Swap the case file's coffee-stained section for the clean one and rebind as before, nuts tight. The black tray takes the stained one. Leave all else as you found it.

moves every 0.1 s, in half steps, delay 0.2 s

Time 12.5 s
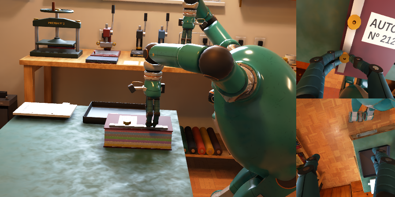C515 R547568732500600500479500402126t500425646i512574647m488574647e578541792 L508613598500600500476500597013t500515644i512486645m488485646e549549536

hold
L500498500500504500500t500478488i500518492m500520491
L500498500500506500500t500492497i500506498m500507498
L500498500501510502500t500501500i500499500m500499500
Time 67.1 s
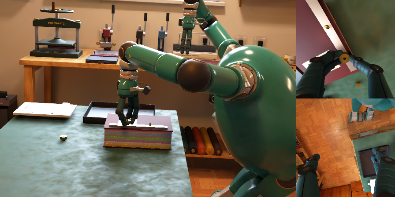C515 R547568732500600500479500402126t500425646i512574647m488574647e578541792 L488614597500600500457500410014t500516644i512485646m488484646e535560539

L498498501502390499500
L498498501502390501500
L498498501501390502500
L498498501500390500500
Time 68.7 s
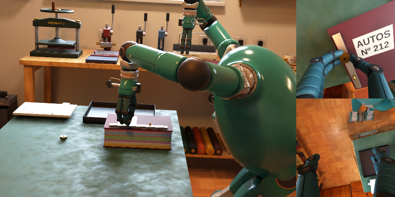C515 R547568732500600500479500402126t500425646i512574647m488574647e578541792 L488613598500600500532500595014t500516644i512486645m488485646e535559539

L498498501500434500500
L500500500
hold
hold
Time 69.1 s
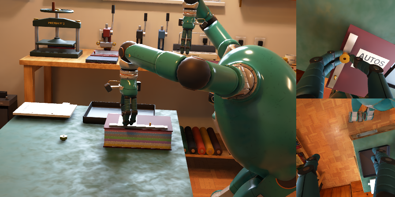C515 R547568732500600500479500402126t500425646i512574647m488574647e578541792 L488613598500600500465500593014t500516644i512486645m488484646e535558540

Lt500490496i500508497m500508497
L500500500500506500500t500499500i500501500m500501500
L500498500500518500500t500501500i500499500m500499500
L500498500500536500500t500503500i500498500m500498500
L500498500500566500500t500503500i500497500m500497500
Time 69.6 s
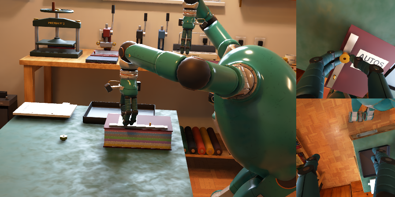C515 R547568732500600500479500402126t500425646i512574647m488574647e578541792 L488613598500600500465500594015t500517644i512485646m488484646e535558540

L502498499500594500500t500503500i500497500m500496500
L502498499498606501500
L502500499498610501500
L502500499500610500500t500502500i500497500m500498500
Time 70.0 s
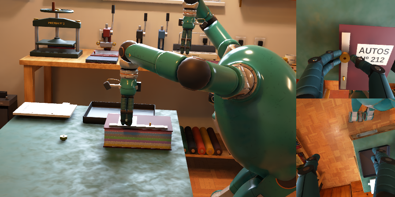C515 R547568732500600500479500402126t500425646i512574647m488574647e578541792 L488613598500600500510500599022t500520644i512482646m488480646e535558540

L502500499500610500500t500502501i500497500
L502500499498610501500t500503501i500497500m500498500
L499500498498610501500
L499500498498610501500e502492501
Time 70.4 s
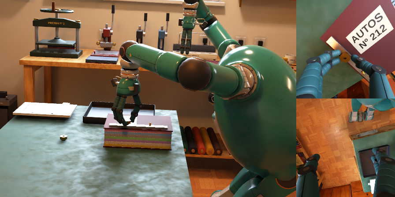C515 R547568732500600500479500402126t500425646i512574647m488574647e578541792 L488613598500600500579500561027t500522645i512479646m488478646e535559539

L499500498500610500500
L499498498500610500500
L499500498498610499500
L499500498498610499500
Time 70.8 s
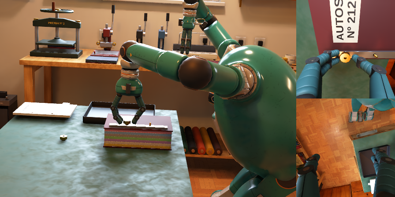C515 R547568732500600500479500402126t500425646i512574647m488574647e578541792 L488613597500600500599501484030t500524645i512477646m488477646e536558539

L498500499498610501500
L498500499498610501500
L500500500500612500500
L498500501500610500500
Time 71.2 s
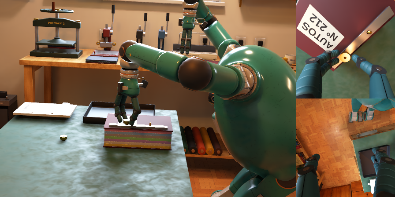C515 R547568732500600500479500402126t500425646i512574647m488574647e578541792 L488613597500600500556500417030t500524645i512477646m488477646e536558539

L498500499498610501500
L498500501498610501500
L498500501498610501500
L498500501498610501500e499496502
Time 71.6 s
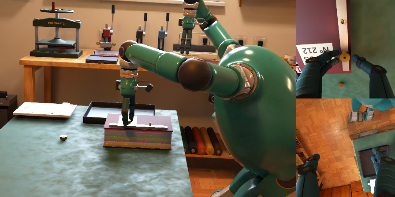C515 R547568732500600500479500402126t500425646i512574647m488574647e578541792 L488613597500600500478500402030t500524645i512477646m488477646e535559539

L499500502498610499500
L501500502498610499500
L501502502500610500500
L501500502500610500500
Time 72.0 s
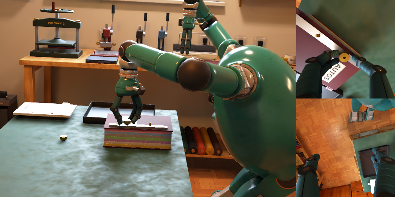C515 R547568732500600500479500402126t500425646i512574647m488574647e578541792 L487613597500600500414500449030t500524645i512477646m488477646e535559540

L501500502498610501500
L501500502498610501500
L501500502500604500500
L501500502500566500500
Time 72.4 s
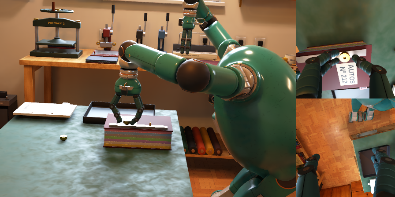C515 R547567732500600500479500402126t500425646i512574647m488574647e578541792 L487613597500600500404500527030t500524645i512477646m488477646e534560540

L500500500500524500500
hold
hold
L500502500500496500500t500496500i500503500m500504500
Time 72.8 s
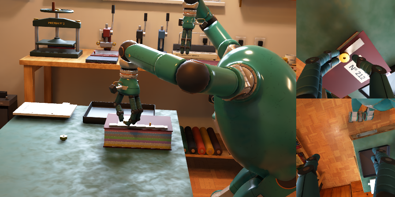C515 R547568732500600500479500402126t500425646i512574647m488574647e578541792 L487613598500600500429500570030t500524645i512477646m488477646e534561539

L500502500500494500500t500495500i500504500
L500502500500482500500t500495500m500504500
L500502500500464500500t500495500i500504500m500505500
L499500498500434500500i500504500
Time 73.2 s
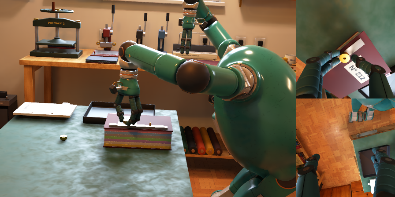C515 R547568732500600500479500402126t500425646i512574647m488574647e578541792 L487613598500600500427500569025t500521645i512479646m488479646e534561539

L499500498500406500500t500499500i500501500m500501500
L499500498502392499500t500491496i500506498m500506498e502490501
L499500498502390499500t500482492i500512496m500513495
L499500498502390499500i500511496
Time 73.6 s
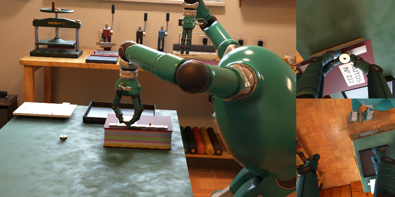C515 R547568732500600500479500402126t500425646i512574647m488574647e578541792 L487613597500600500404500529019t500518646i512483646m488482647e534561539

L500500500500390500500i500512496m500513495
L502498499500390500500
L502498499501390502500t500485494m500512496
L500498500501390502500t500483492i500512495m500513495
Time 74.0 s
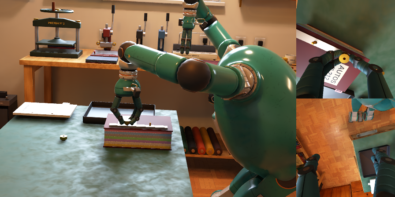C515 R547568732500600500479500402126t500425646i512574647m488574647e578541792 L487613597501600500413500450015t500515645i512484646m488483646e535560539

L500500500502390499500
L500500500502390499500t500482492i500514495m500514495
L501498502501390502500
L501498502501388502500
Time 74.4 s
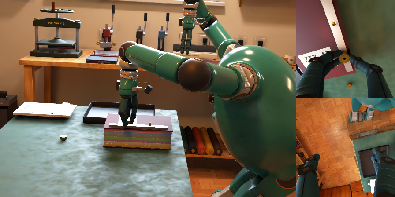C515 R547568732500600500479500402126t500425646i512574647m488574647e578541792 L488613597500600500476500403015t500515645i512484646m488484646e535559539

L498500501502390499500
L498500501502390499500i500513495e501492502
L499500502500388500500
L499500502501388502500
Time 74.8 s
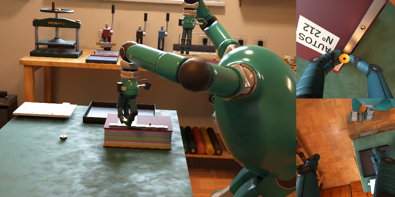C515 R547567732500600500479500402126t500425646i512574647m488574647e578541792 L488613597500600500554500416014t500516645i512484646m488484646e536559539

L498500501501390502500t500483493i500512496m500512496
L498500501501390502500
L496500501502390499500
L496500501502390499500t500484493i500511496
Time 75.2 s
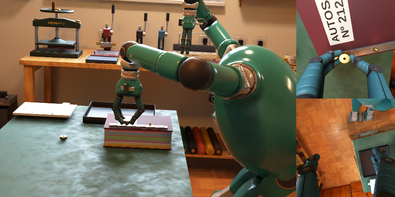C515 R547568732500600500479500402126t500425646i512574647m488574647e578541792 L489613597500600500598500483014t500516645i512484646m488484646e536558539

L498500501500390500500
L498500499500390500500t500485494i500510496m500511496
L498500499501390502500t500486494m500510496
L498500499501388502500i500509496
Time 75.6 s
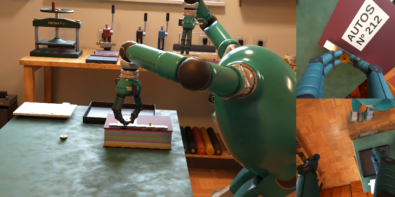C515 R547568732500600500479500402126t500425646i512574647m488574647e578541792 L488613598500600500580500560015t500516645i512484646m488484646e535559539

L498500499502390499500
L498500499502390499500e501494502
L498500499500396500500
L498500499500434500500t500484493i500510496m500511496
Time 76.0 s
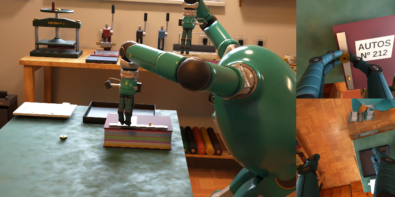C515 R547568732500600500479500402126t500425646i512574647m488574647e578541792 L488613598500600500512500599015t500516645i512484646m488484646e535559540

L499500498500476500500
hold
hold
L500500500500502500500t500488495i500508497m500509497
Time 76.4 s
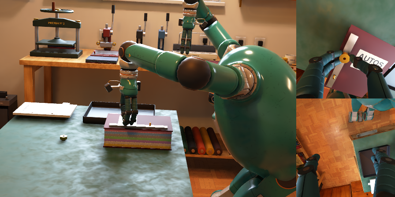C515 R547567732500600500479500402126t500425646i512574647m488574647e578541792 L487613598500600500463500593015t500516645i512484646m488484646e535558540

L500500500500506500500t500496498i500503499m500503499
L500500500500518500500t500501500i500499500m500499500
L500500500500536500500t500502500i500498500m500498500
L502498499500566500500t500503500i500497500m500497500
L502498499498594501500t500504500i500496500m500496500
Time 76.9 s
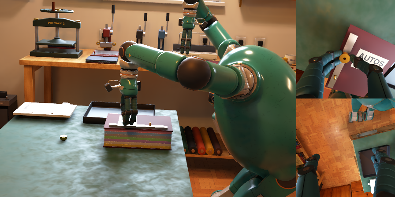C515 R547568732500600500479500402126t500425646i512574647m488574647e578541792 L488613598500600500469500595017t500517645i512483646m488483646e535558540

L502498499498608501500t500506500i500496500m500494500
L502500499498610499500t500505500i500496500m500496500
L502500499499610498500
L500500500500610500500t500501500i500498501
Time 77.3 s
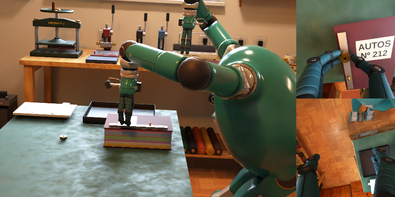C515 R547568732500600500479500402126t500425646i512574647m488574647e578541792 L488613598500600500530500595026t500522645i512479646m488479646e535559540

L499500498500610500500
L501500498498610501500e504494499
L501500498498610501500
L499498498500610500500
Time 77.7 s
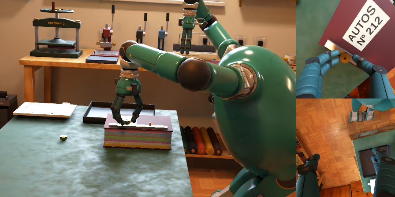C515 R547568732500600500479500402126t500425646i512574647m488574647e578541792 L488613597500600500590500544031t500525645i512476647m488476646e535559539

L499500498499610498500
L499500498498610501500
L498500501498610501500
L498500499500610500500
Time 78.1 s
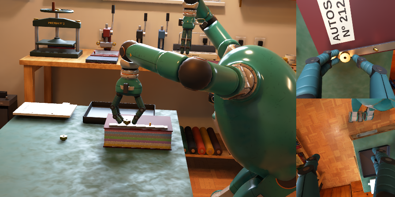C515 R547568732500600500479500402126t500425646i512574647m488574647e578541792 L488613597500600500594500465031t500525645i512476647m488476646e536558539

L498500499499610498500
L499500498498610501500
L500500500498612501500e502496499
L498500501498610501500
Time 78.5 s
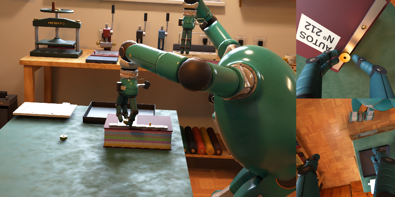C515 R547568732500600500479500402126t500425646i512574647m488574647e578541792 L488613597500600500539500408031t500525645i512476647m488476646e536559539

L498500501500610500500
L498500501499610498500
L498500501498610501500
L499500502498610501500
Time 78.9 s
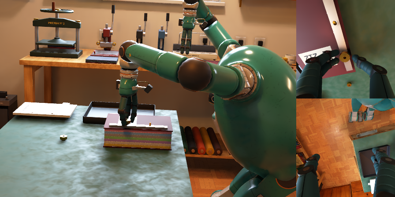C515 R547568732500600500479500402126t500425646i512574647m488574647e578541792 L487613597500600500459500409031t500525645i512476647m488476646e536559539

L499500502498610501500
L499500502500610500500
L501500502500610500500e501494502
L501500502498610501500
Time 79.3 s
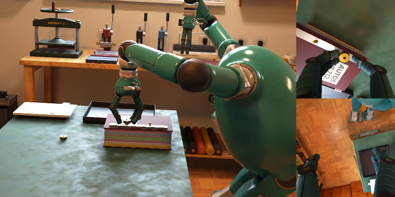C515 R547568732500600500479500402126t500425646i512574647m488574647e578541792 L487613597500600500405500467031t500525645i512476647m488476646e535560539

L501500502498610501500
L502500501498604499500
L500500500500564500500
L500500500500524500500
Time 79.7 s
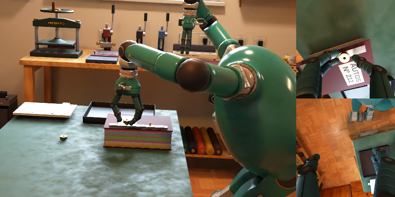C515 R547568732500600500479500402126t500425646i512574647m488574647e578541792 L487613598500600500411500546031t500525645i512476647m488476646e534560540

hold
hold
L500502500500498500500t500496500i500505500m500504500
L500504500500494500500
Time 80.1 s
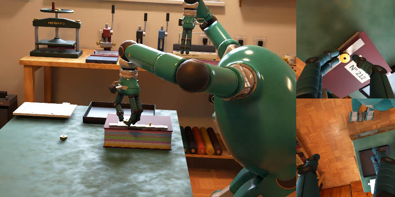C515 R547568732500600500479500402126t500425646i512574647m488574647e578541792 L487613598500600500429500570031t500525645i512476647m488476646e534560540

L500504500500480500500t500496500i500505500m500504500
L500502500502464499500t500496500i500506500m500504500
L499500498502434501500t500496500m500504500
L499498498501408502500t500501500i500501500m500500501
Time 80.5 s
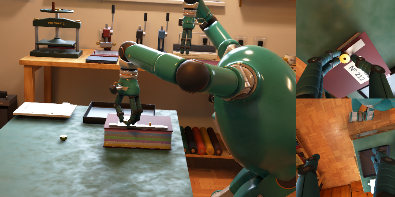C515 R547568732500600500479500402126t500425646i512574647m488574647e578541792 L487613598500600500424500565024t500521645i512481647m488480646e534560540

L499498498500396500500t500494497i500505497m500505498
L500500500502392499500t500485493i500511495m500512495
L500500500502390499500t500479491i500516493m500516493
L500498500502392499500t500474487i500521491m500521491
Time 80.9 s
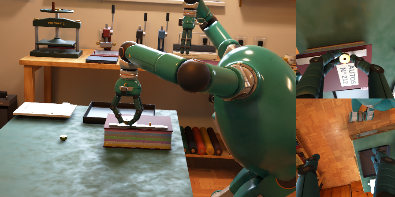C515 R547568732500600500479500402126t500425646i512574647m488574647e578541792 L487613597500600500401500510019t500519645i512484647m488481647e535560539

L499498502502392499500t500473486i500522490m500523490
L499498502501392502500m500524490e501492502
L499498502501392502500t500475487i500520491m500523490
L499498502502392501500t500476488i500518492m500522491
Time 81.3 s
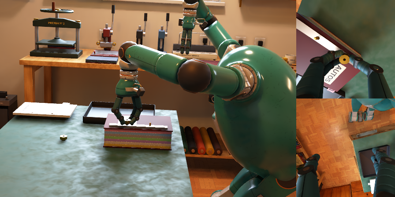C515 R547567731500600500479500402126t500425646i512574647m488574647e578541792 L488613596501600500424500435014t500516644i512487645m488483646e535560539

L496498501502390501500t500477489i500516493
L496498501501390502500t500478490i500515494m500521492
L496498501500390500500t500479490i500514494m500520492
L496498499502392499500t500480490
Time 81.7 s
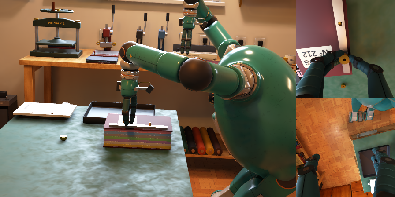C515 R548567732500600500479500402126t500425646i512574647m488574647e578541792 L488613597500600500493500400013t500515644i512488645m488482646e536559539

L496498499502392501500t500481491i500513494m500519492
L496498499501390502500t500482492i500513495m500518493
L495498497500390500500i500512495
L497498497500390500500
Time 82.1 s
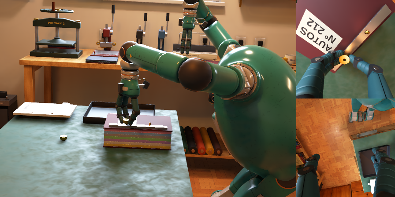C515 R547568732500600500479500402126t500425646i512574647m488574647e578541792 L489613597501600501567500425014t500515644i512488645m488482646e536559539

L497498497500392500500t500483492
L497500497500392500500i500512495m500517493e501492502
L498500494500390500500i500511495
L498498494500390500500
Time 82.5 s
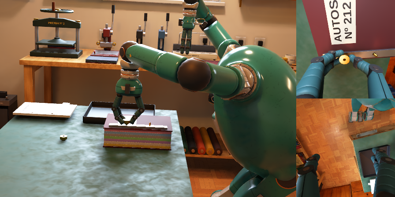C515 R547568732500600500479500402126t500425646i512574647m488574647e578541792 L488613598501600501600499496014t500516644i512487646m488482646e535559539

L501500496500390500500
L501500496500392500500
L501500496500392500500
L501500496500390500500
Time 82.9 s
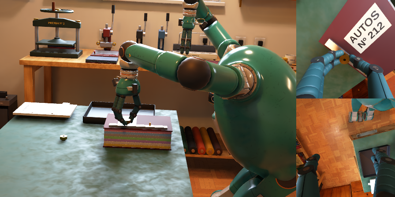C515 R547568732500600500479500402126t500425646i512574647m488574647e578541792 L488613598500600501572499570014t500516644i512487645m488482646e535558540

L503498497499390498500
L503498497499398498500
L504496499500436500500
hold
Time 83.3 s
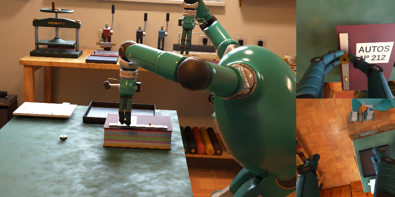C515 R547568732500600500479500402126t500425646i512574647m488574647e578541792 L487613598500600500500500600014t500516644i512487645m488482646e535559540

L504496499
hold
hold
L504486499
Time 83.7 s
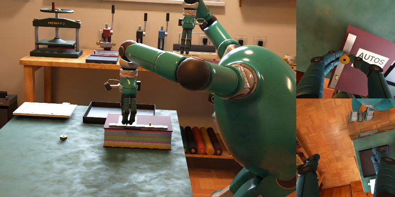C515 R547568732500600500479500402126t500425646i512574647m488574647e578541792 L487613598499600500471500596014t500516644i512487645m488482646e535559540

L501470502
L488456510499512498500
L469450521500524500500e460502526
L442466537500540500500
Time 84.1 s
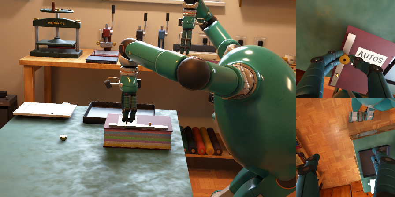C515 R547568732500600500479500402126t500425646i512574647m488574647e578541792 L487610598500600500472500596014t500516644i512487645m488482646e535558540

L421486552500550500500
L411500559500554500500
L409500560498554501500
L410500557498556501500
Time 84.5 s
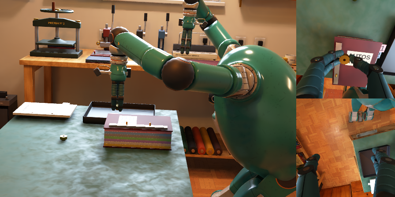C515 R547568732500600500479500402126t500425646i512574647m488574647e578541792 L476603605500600500498500600014t500516644i512488645m488482646e522562549

L413500558501556502500t500482492i500511496m500518493e444498581
L414504556501556502500e452486585
L417510553499554502500e460492584
L423522549499554502500
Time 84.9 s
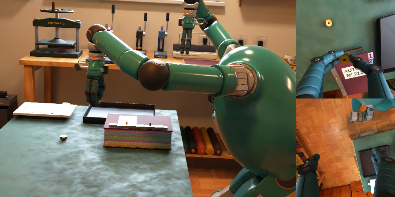C515 R547568732500600500479500402126t500425646i512574647m488574647e578541792 L457603618501600500538499592014t500516644i512488645m488482646e507565566

L431536543501556502500
L443550535501556502500
L456560527501556504500
L468568520501556504500t500483492i500510496
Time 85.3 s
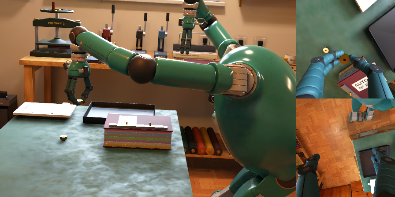C515 R547568732500600500479500402126t500425646i512574647m488574647e578541792 L441608629501600500572499569014t500516644i512487645m488482646e498565585

L479568512499556502500
L487568506498554501500
L493562504500552500500
L496550501501544502500
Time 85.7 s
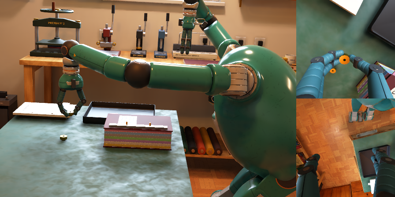C515 R547568732500600500479500402126t500425646i512574647m488574647e578541792 L433621633500600500594500534014t500516644i512487645m488482646e496572593

L498532501501532502500
L500516500500518500500
L500506500500506500500
hold
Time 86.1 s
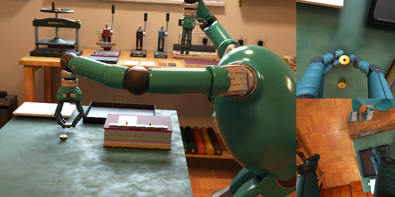C515 R547568732500600500479500402126t500425646i512574647m488574647e578541792 L432632634500600500600500503014t500516644i512487645m488482646e496577594

hold
Lt500487494i500507497m500513495
Lt500496498i500503499m500505498
L502500501t500501500i500499500m500499500
Lt500502500i500498500m500498500
